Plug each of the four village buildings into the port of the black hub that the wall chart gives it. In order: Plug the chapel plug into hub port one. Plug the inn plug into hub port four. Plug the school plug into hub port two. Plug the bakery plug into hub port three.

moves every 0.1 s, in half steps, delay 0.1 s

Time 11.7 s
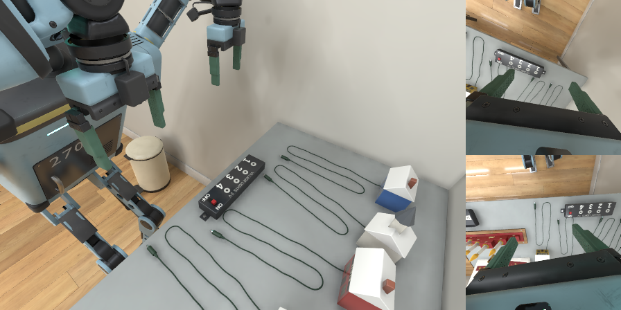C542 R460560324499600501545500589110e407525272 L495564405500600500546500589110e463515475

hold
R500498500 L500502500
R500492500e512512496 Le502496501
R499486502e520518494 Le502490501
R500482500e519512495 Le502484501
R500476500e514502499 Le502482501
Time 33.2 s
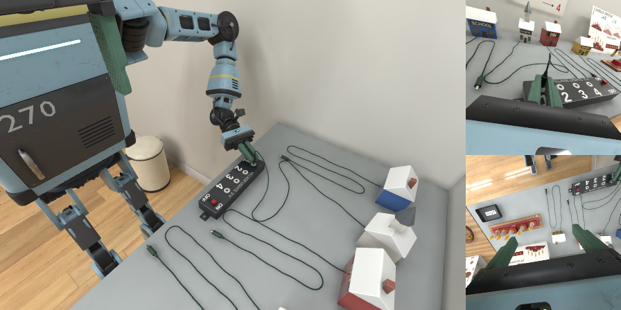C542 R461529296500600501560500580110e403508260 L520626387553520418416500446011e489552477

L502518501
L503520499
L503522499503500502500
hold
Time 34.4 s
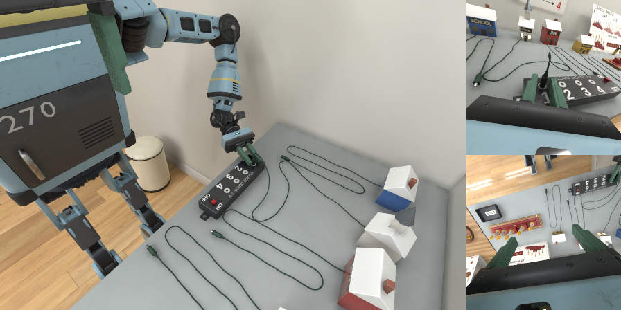C542 R461529296500600501560499580110e403509260 L521629387553521418416500446024e490553475

hold
L493488512
L484474523
L486458522
L492444509502500501500
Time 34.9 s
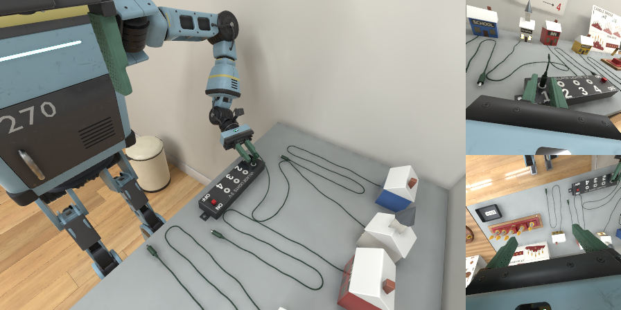C542 R461529296500600501560499580110e403509260 L519626390553521418416500446024e488551478

L496432488507498504500
L494428471511496509500
L491450462513494513500
L489476456515494514500
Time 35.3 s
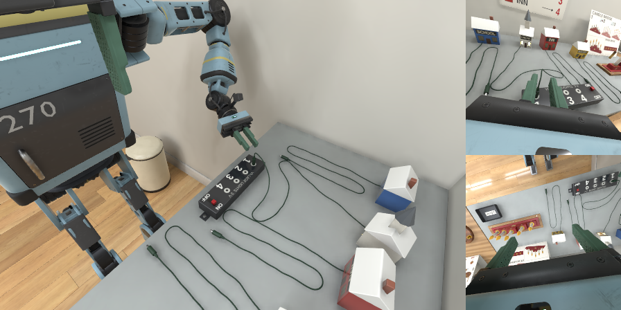C542 R461529296500600501560500580110e403509260 L517612388554527420417500444024e480543486

L490490454517496515500
L489494456517494518500
L486498454517494518500
L485502451520494517500
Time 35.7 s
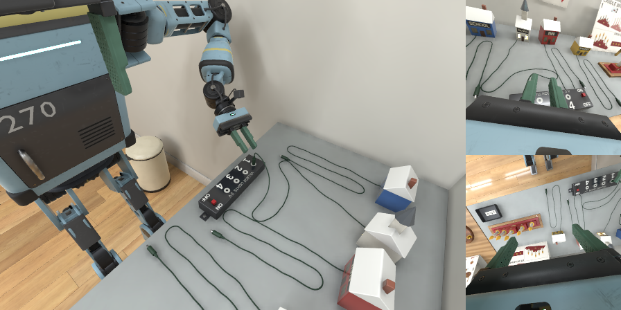C542 R461529296500600501560500580110e403509260 L515608378553542427420497440024e483544484

L485504448522492518500
L480506441526490523500e566514423
L476510432530490528500
L474512428532488529500
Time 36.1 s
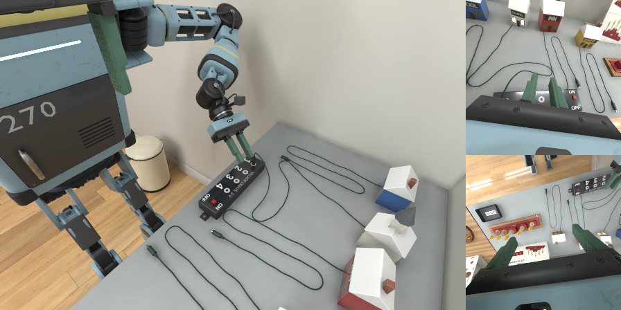C542 R461529297500600501560500580110e403509260 L511609367549561438424496435024e495547472

L471514428533488530500
L470512430533488530500
L471514433533488530500
L470518437532488531500
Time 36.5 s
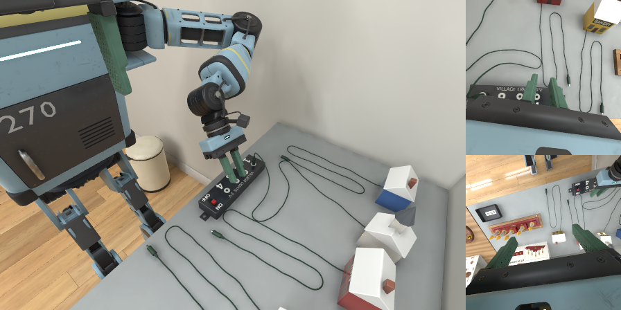C542 R461529296500600501560500580110e403508260 L505611351537583460431496428024e509548443

L471520440532488531500
L475524445530488532500
L476528450528488531500
L476538462527488533500
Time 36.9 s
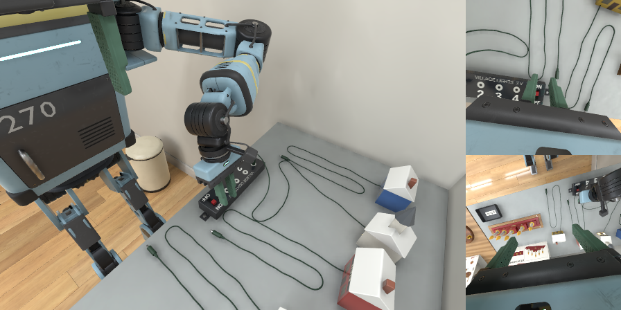C542 R461529296500600501560500580110e403509260 L499616337518597484438499422024e512547418

L478544470526488535500
L485544479522490532500e483524443
L489538484519490526500
L491528488513492517500
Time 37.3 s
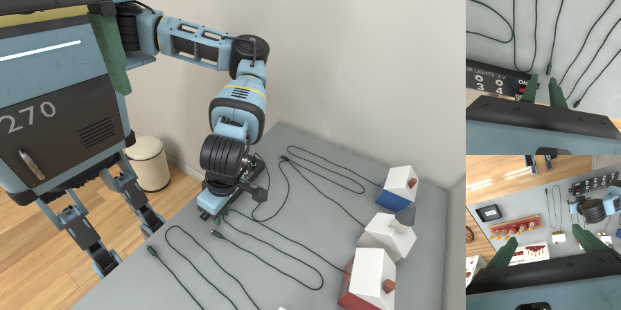C542 R461529296500600501560500580110e403508260 L494625330493600504445500417024e509553402

L491520495509496512500
L497508498503498507500
hold
hold
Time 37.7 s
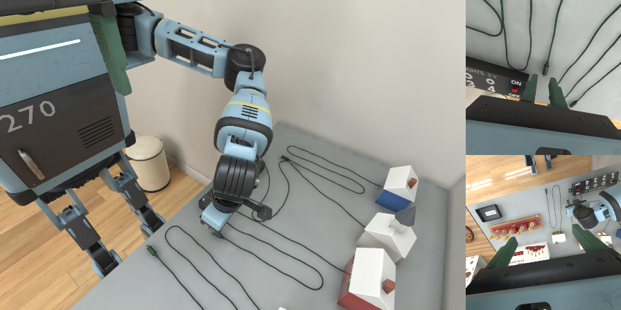C542 R461529296500600501560500580110e403508260 L492629328482598511448501415024e507556396

hold
hold
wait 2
L499518497500498500500
L498536496500494500500
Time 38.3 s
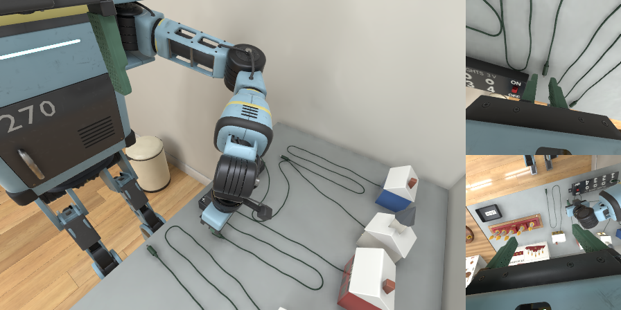C542 R461529296500600501560499580110e403508260 L493629328482598511448500414024e507556396

L497538498
L498528499500498500500
L498520499
L500520500
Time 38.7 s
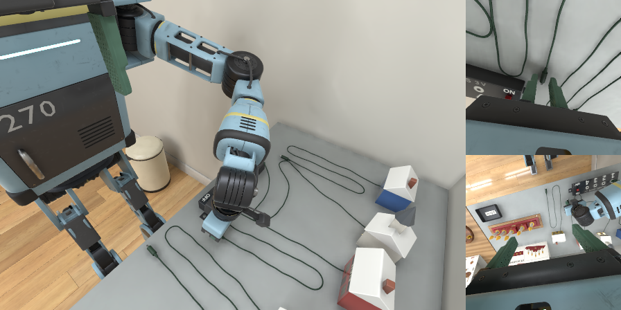C542 R461529296500600501560500580110e403508260 L492637327482598510451500413024e506560395

L500518500
L500516500
L500510500
hold
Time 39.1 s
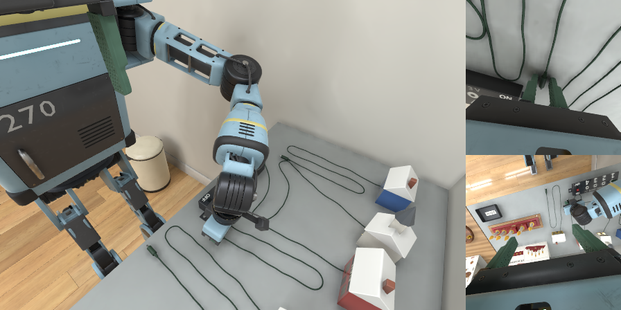C542 R461529296500600501560500580110e403508260 L492640327482598510451500413024e505562395

L500506500500498500477
hold
L502506504
hold
